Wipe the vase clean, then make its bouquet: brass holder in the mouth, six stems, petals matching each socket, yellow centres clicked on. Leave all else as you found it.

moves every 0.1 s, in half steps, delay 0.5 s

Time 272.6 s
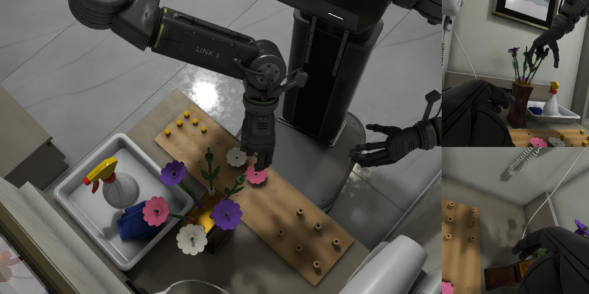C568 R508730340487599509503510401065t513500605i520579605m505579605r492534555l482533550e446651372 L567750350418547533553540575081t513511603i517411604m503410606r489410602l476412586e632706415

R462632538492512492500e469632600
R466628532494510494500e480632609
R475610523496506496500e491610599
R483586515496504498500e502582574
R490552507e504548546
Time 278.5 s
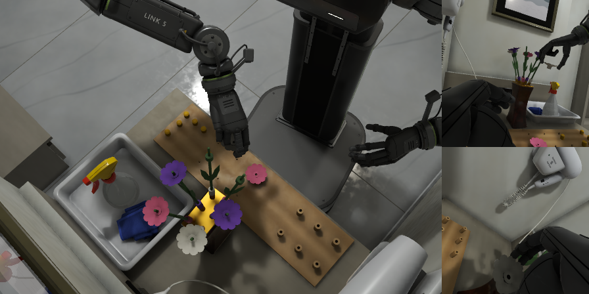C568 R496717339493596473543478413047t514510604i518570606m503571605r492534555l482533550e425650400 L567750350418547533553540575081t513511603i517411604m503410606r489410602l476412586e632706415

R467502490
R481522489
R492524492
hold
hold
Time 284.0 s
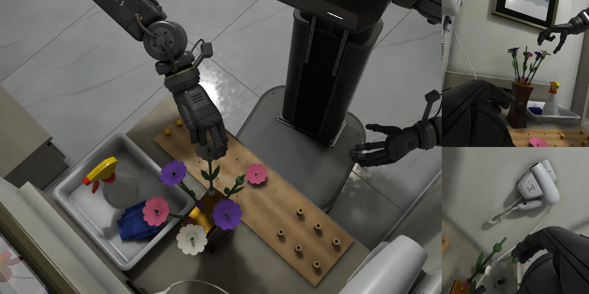C568 R486704332498592461559469425062t513502605i519578606m503577605r492534555l482533550e423640413 L567750351418547533553540575081t513511603i517411604m503410606r489410602l476412586e632706415

R553618513518506497500e524590427
R541626518520506497500e525594439
R535630520520506497500e526596453
R527632523520506499500e524592463
R521632523520506499500e527594473
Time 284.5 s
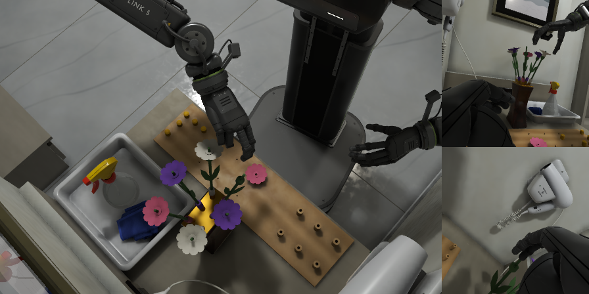C568 R500713333498595469556476421066t513500605i519578605m505579605r492534555l482533550e427646398 L567750350418547533553540575081t513511603i517411604m503410606r489410602l476412586e632706415

R515632525520506499500e525592483
R511632525520508499500e526592491
R507632526518506497500e528590497
R503632526518506499500e528584501
R501628526516504499500e528580505
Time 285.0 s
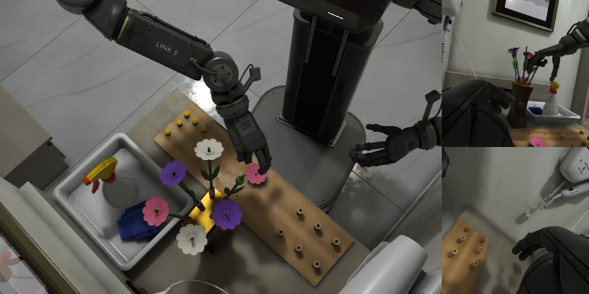C568 R506736336499598481553485416066t513500605i519578605m505579605r492534555l482533550e431661389 L567750350418547533553540575081t513511603i517411604m503410606r489410602l476412586e632706415

R499622524512504499500e528576508
R499602520508504500500
R499576514
R500546508
hold
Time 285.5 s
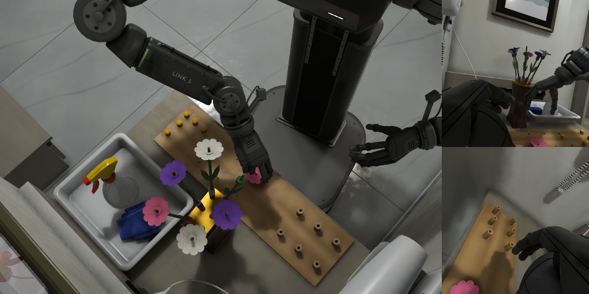C568 R508766341499600496549497413066t513500605i519578605m505579605r492534555l482533550e437683387 L567750350418547533553540575081t513511603i517411604m503410606r489410602l476412586e632706415

R500506502500500500500
hold
hold
hold
hold
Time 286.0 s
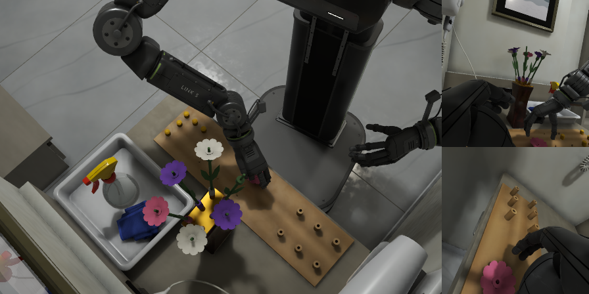C568 R508781344500600500547500412066t513500605i519578605m505579605r492534555l482533550e441692388 L567750350418547533553540575081t513511603i517411604m503410606r489410602l476412586e632706415

R500512502
R500524500
R500530502
R500528502
R500520502
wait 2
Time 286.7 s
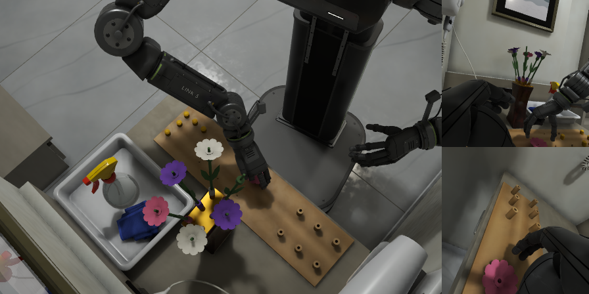C568 R508783344500600500547500412066t513500605i519578605m505579605r492534555l482533550e442694389 L567750350418547533553540575081t513511603i517411604m503410606r489410602l476412586e632706415

hold
hold
Rt501508501i499496501m498496500
Rt501509501i499496500
Rm498496500
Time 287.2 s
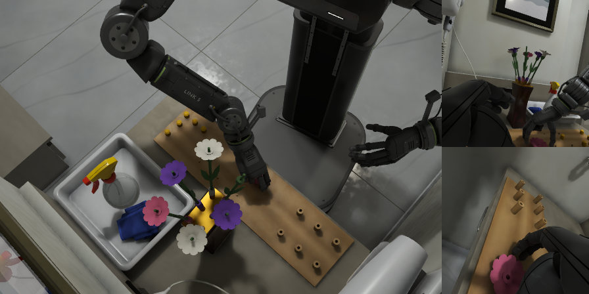C568 R508787344500600500547500412066t513500605i519578605m505579605r492534555l482533550e443696390 L567750350418547533553540575081t513511603i517411604m503410606r489410602l476412586e632706415

Rt501505500i499496500m500496500
Ri500496500
Rt500503500i500496500m500497500
Ri500496500m500497500
Rm500497500
Rm500496500
hold
